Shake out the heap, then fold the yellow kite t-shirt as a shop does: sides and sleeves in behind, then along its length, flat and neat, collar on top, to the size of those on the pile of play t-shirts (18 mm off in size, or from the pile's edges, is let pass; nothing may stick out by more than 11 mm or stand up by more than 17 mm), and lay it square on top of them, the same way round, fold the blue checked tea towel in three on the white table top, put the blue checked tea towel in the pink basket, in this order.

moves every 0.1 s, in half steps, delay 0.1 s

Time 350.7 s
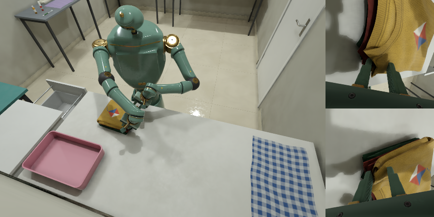C551 R434724394452585524419447526030e416662435 L446724431441581501422443526030e546691456

R518494494498500494500 L521492495
R516488495496500491500 L519486496
R514480495496500491500e489492496 L516480495
R515474496497500492500 L516474495
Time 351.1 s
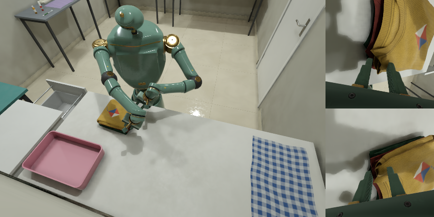C551 R438723393457587522417452528030e417661435 L451722430441581501422443526030e550689457

R515472496497500492500 L516470495
R512470496497500492500 L515468496501500502500
R506482498498500494500 L509480498
R503492500 L503492500500500500500
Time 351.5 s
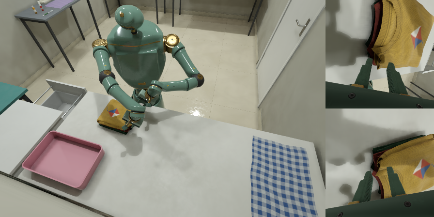C551 R441717391461590520414457528030e415657435 L454715429441581501422442526030e552685457

hold
hold
R486484501495506496500 L503498500500500497500
R470468500488512491500 L507496500501502494500
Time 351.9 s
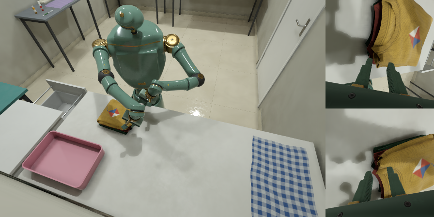C551 R441716392463591519414459530030e412656434 L455715429441581502422443526030e552685456

R461462501486516488500 L508494501502504493500
R459464505487516490500 L511494502502502493500
R457466509487516490500 L514492502502502493500
R456470511487516490500 L514492502504502495500
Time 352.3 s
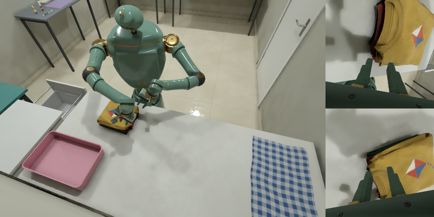C551 R432708392472595513415470544030e392648431 L457714429446584504420446526030e552682455

R450476513487516490500 L514492499502502493500
R448482514487516490500 L516490501502504493500
R444488519490522490500 L516490501502504493500
R437490526493530490500 L516492501502502493500
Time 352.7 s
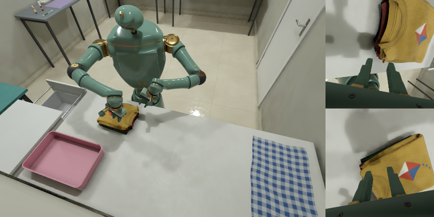C551 R421704395481598506420481557030e373644434 L460712429450586507418450527030e553678455

R430492530496532491500 L516492501504502495500
R422492533496532491500 L516490501504502495500
R417494536496534491500 L516492501502502493500
R417494539496534491500 L514492502502504493500
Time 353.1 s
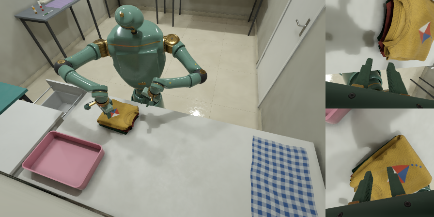C551 R403703403491600504438491578030e353642442 L464710429454588510416453527030e554675454

R418496541496532491500 L513492500502504493500
R421496538494532492500e419500565 L511492502502502493500
R427496536494532492500e428498568 L511494502502502493500
R435498536496532491500e436508568 L510494500502502493500
